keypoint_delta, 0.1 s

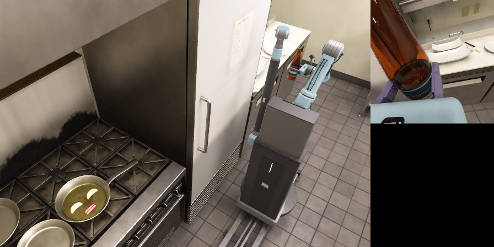R 783 1183 1809, -78 1 63, 63 0 78, 58. Base. Camera 1435, 1 70 72, 100 -1 0

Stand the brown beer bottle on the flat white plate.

R500500500506499508494499493 B558500500
